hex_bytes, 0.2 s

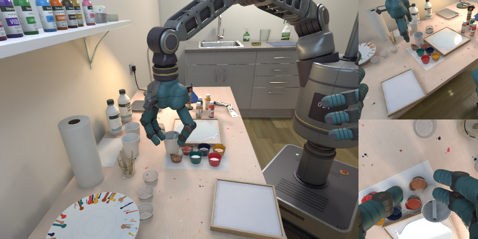R -48 434 695, 1 100 2, -86 0 50, 57, tips 0 -45 231, 37 40 234, 0 40 234, -37 162 208. L 398 235 492, -76 41 50, 60 16 78, 202, tips 0 120 232, 37 -117 234, 0 -117 234, -37 -117 234. Camera 571, -2 46 89, 100 4 0

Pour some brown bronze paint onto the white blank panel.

83C7EE8967FB7F0806B448008008008008008008008008008008008007F87FE7F7801800800000800800800800800800800800800800800800
